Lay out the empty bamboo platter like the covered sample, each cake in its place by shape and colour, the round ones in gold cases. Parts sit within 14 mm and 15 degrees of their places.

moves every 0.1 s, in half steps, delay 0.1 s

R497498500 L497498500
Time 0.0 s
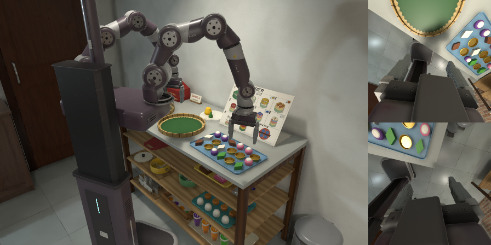C525 R558644503500600500590500456094e525525508 L480634606500600500590500456094e440524585

B501500504
B503500513
B505500527
B508500540
B511500552
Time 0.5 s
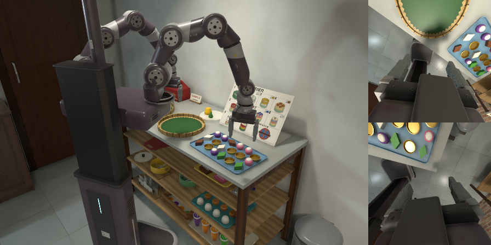C525 R560644514500600500592500462094e526525517 L475634612500600500592500462094e437524588

B513500562
B515500570
B516500575
B516501578
B516501579
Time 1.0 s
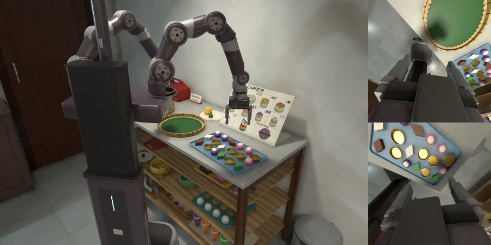C525 R560644557500600500599500486094e527525551 L454634630500600500599500486094e422524597

B516501576
B515500571
B513500564
B511500555
B509500544
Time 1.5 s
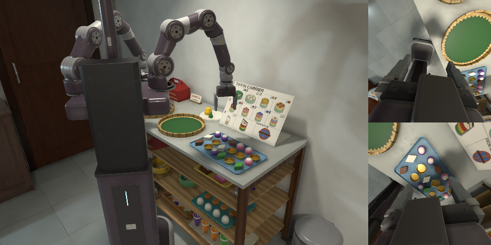C525 R550644597500600500599500511094e520525583 L429634642500600500599500511094e407524602

B507500531
L499498496 B504500516
hold
hold
hold
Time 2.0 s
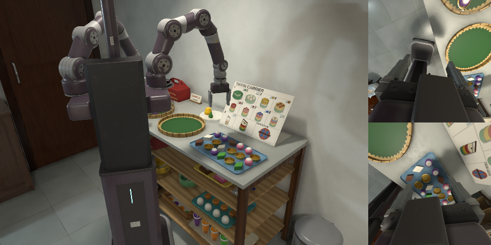C525 R546644606500600500599500517094e517525590 L423634644500600500599500517094e403524603

hold
hold
R503506483500502500500 L483494494
R511516465500506500500 L467488485500498500500
R521528437500510500500 L439486472500496500500
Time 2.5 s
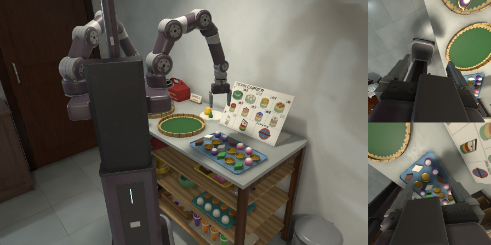C525 R548646603500600500599500515094e518526588 L420633643500600500599500517094e401522602

R532534416500514500500 L415488461500496500500
R536538404500520500500 L400492456500494500500
R536540401500524500460 L396496455500492500500
R538540400499526499460 L394498456500492500500
R539540401499526499464 L396498458499492501500
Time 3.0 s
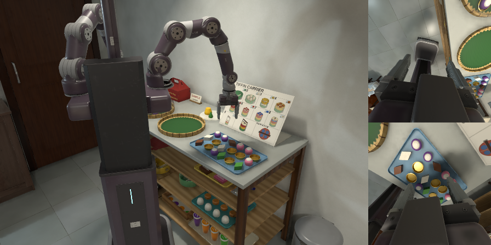C525 R557656579499600500600501497055e529535574 L396632632501600500597499523094e387514598

R539540401499528499500 L396500458499492501500
R538540400499528499500 L396500458500490503500
R539540398497528497500 L394500456500490503500
R538542400497526497500 L393498455499490501500
R538544402499526499500 L394500456499490501500
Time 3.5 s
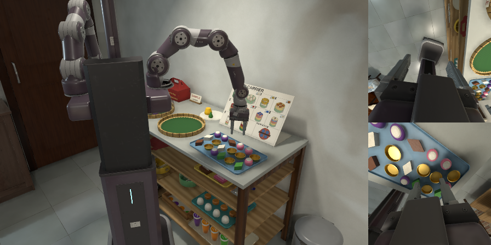C525 R567667554499600500596501473050e536547557 L369631621501600500595499531094e371511593

R536548407499524499500 L393500458500490503500
R533554415499520499500 L393500458500490503500
R527556429499516499500 L393500458499492501500
R519548453497510497500 L393500458499492501500
R511534476497506497500 L393500458500492503500
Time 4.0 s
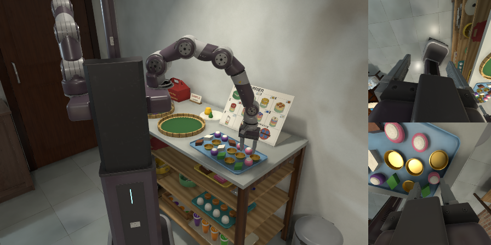C525 R574681534499600501591501458050e539564544 L343631610501600501592498538094e354510587

R503518492 L394502459498492504500
L401502461497494503500
L422500469
L444500478499498501500
L471500489
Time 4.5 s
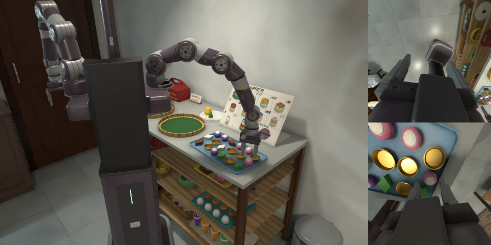C525 R574683533500600500590500457050e539567543 L322631601501600500591499542094e342511581

L487500498
hold
hold
R499498501
hold
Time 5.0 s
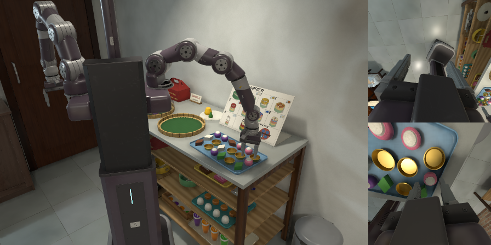C525 R575683533500600500590500457050e539567544 L321631600500600500591500542094e341511581

R499496501
L496500501
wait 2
R497498500
hold
R499504499
R500516497
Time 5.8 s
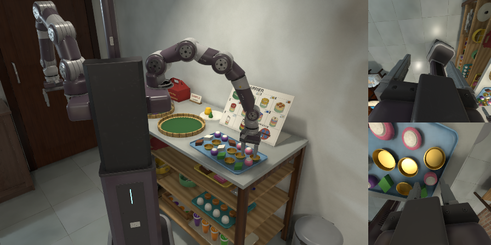C525 R575683533500600500590500457050e539567543 L321631601500600500591500542094e341511581

R500526497
R500532497
R500530500
R499520501
R499508501500500500486
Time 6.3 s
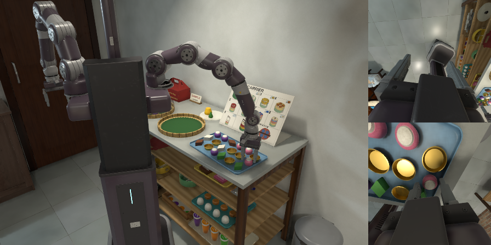C525 R575690533500600500590500457050e540574543 L321631601500600500591500542094e341511581

R500502500
R497502500
hold
hold
hold
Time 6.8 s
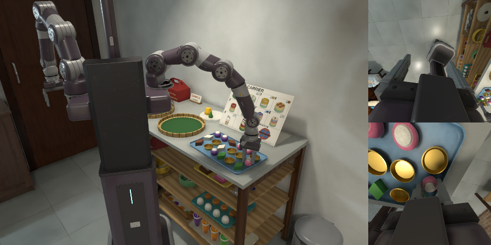C525 R575691533500600500590500457036e540575543 L321632601500600500591500542094e341511581

R499492501
R499482501
R496464501
R491444502500498500500
R467442506500490500500
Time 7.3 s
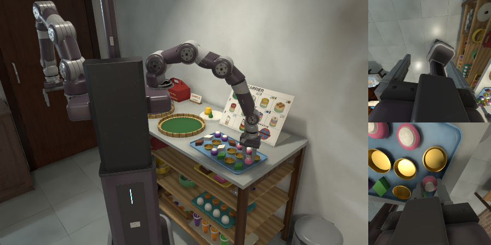C525 R574685533500600500590500457036e539568543 L321631601500600500591500542094e341511581

R433456513500480500500
R410476518500476500500
R406492519500478500500
R423504517501482501500
R449510512501488501500
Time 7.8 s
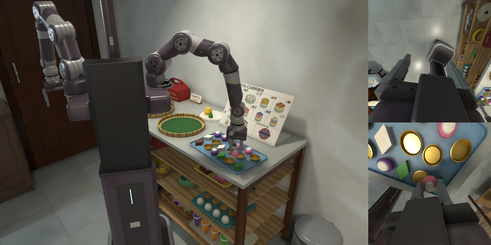C525 R555679537501600500597499474036e534556543 L320632601500600500591500542094e341511581

R474510505
R490504501
hold
hold
hold
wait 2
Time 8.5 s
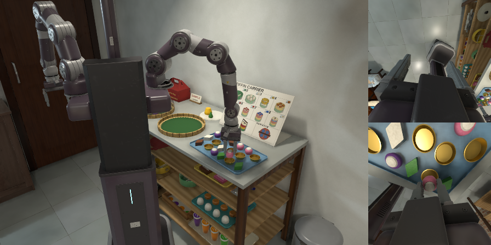C525 R551681538500600500597500476036e534556543 L321632601500600500591500542094e341511581

R500508503
R500518503
R500528503
R500534503
R501532501
R500526500
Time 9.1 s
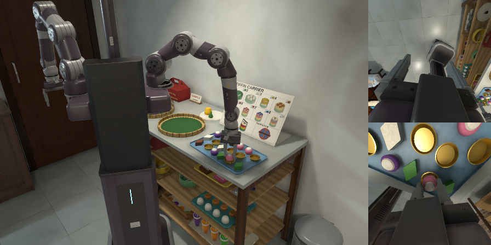C525 R552687538500600500597500476036e535563543 L321632601500600500591500542094e341511581

R499516499
R497510500
hold
R499500501500500500525
hold
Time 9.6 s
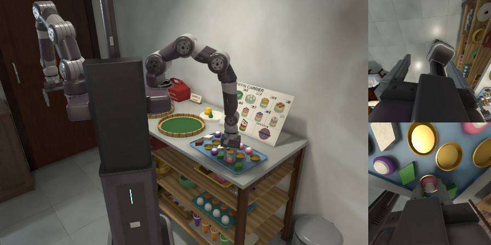C525 R552691538500600500597500476036e535566543 L321632601500600500591500542094e341511581

hold
hold
R499500499
R499510499
R497516497
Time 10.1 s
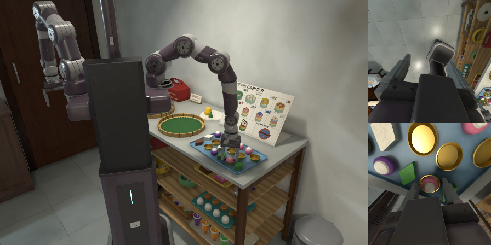C525 R552691538500600500597500476061e535567543 L321632601500600500591500542094e341511581

R497512497
R500504497
hold
R499498501500500500497
R499498501500500500496
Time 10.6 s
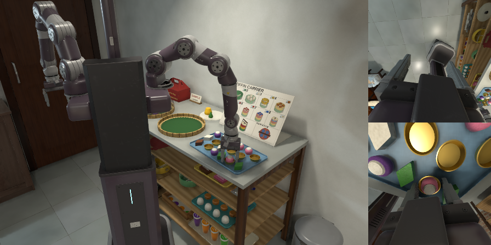C525 R552694538500600500597500476061e535568543 L321632601500600500591500542094e341511581

hold
R500498500500500500497
hold
R500498500499500499497
hold
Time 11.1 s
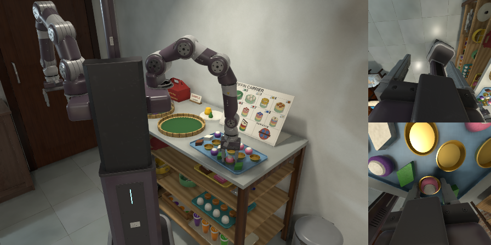C525 R552693538500600500597500476052e535568543 L321632601500600500591500542094e341511581

R497498500500500500497
hold
hold
hold
R500490500
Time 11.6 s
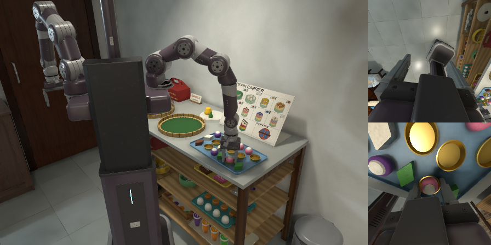C525 R551693538500600500597500476051e535568543 L321632601500600500591500542094e341511581

R500478500
R499462501
R499452501
R499454501
R499468501
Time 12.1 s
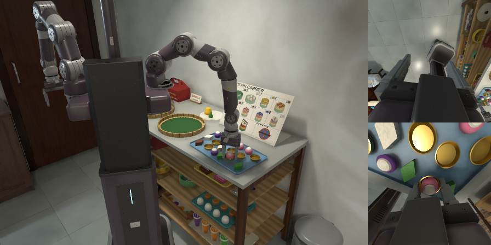C525 R552685538500600500597500476051e534560543 L321632601500600500591500542094e341511581

R499482501
hold
hold
R499500499
R497498500
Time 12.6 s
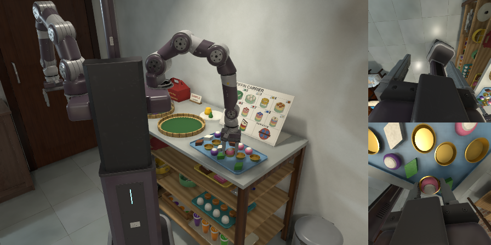C525 R552682538500600500597500476051e534558543 L321632601500600500591500542094e341511581

R490486510
R479476522500502500500
R459474546500504500500
R438478568500506500500
R427486581500508500500
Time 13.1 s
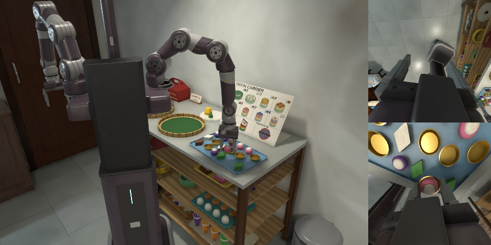C525 R545678544500600500597500474051e532551549 L321631600500600500591500543094e341511581

R425492583499510501500
R423496585500510500500e487494575 Le501500499
R423498585501510501500
R424500586501512501500
R423500585501512501500
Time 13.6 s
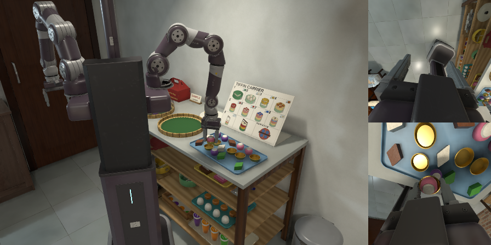C525 R526677566500600499594500466051e529550570 L320632601500600500591500542094e341512581

R423500585501512499500
R423500585503512500500
R423500585503514500500
R423498585501514501500
R423498585501512501500
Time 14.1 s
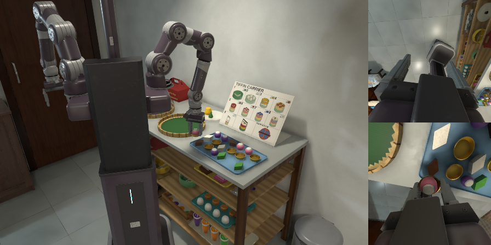C525 R507677588501600499589499455051e515551600 L321632601500600500591500542094e341512581

R423500585501512501500
R423500585503512500500
R423500585503512500500
R423500585503512503500
R424502586503510503500
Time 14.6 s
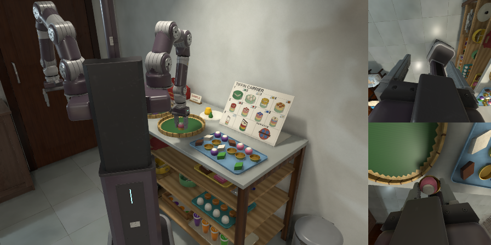C525 R487677610501600499584498445051e487550621 L320632601500600500591500542094e341512581

R426508585501508501500
R429518579501508501500
R444534563503508503500
R463548545
R482554522501502501500
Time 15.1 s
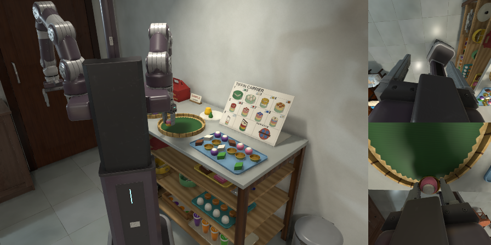C525 R470682629500600499579499439051e469557629 L320632601500600500591500542094e341511580

R494550508
R501536501
R503522500
R501510499
hold
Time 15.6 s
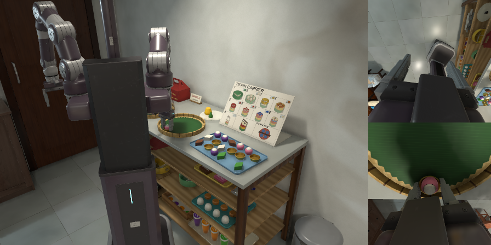C525 R468692631500600500579500439051e468565630 L320632601500600500591500542094e341511580

hold
hold
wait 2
R503500497
hold
hold
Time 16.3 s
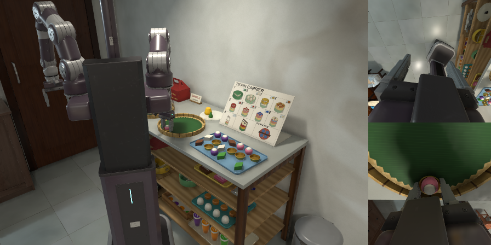C525 R469693631500600500579500439051e469566630 L320632601500600500591500542094e341512580

hold
R500498497500500500512
hold
hold
hold
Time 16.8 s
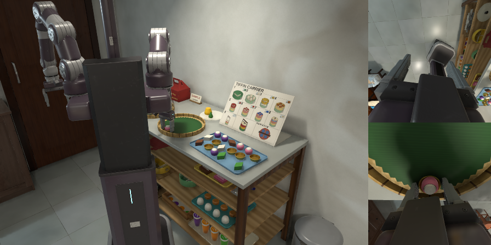C525 R468693631500600500579500439063e468565630 L320632601500600500591500542094e341512580

R501490499
R501472499
R512452492500504500500
R531438474500508500500
R553440457500514500500
